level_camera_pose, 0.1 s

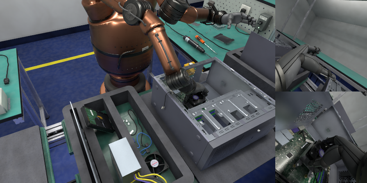R 265 645 610, 15 99 4, 86 -15 49, 64, tips 15 1 105, 17 78 105, 3 78 105, -11 78 102. L 447 378 793, -5 1 -100, -95 31 5, 81, tips 13 10 103, 18 -89 104, 3 -89 105, -11 -90 102. Camera 734, 0 71 71, 100 -1 0
R566661403515599504586485549064t500500500i500500500m500500500r500500500 L612594448495501400405531505081t500500500i500500500m500500500r500500500

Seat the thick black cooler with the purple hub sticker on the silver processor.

R566661402515599504586485549057t497501501i501503501m500506501r500508501
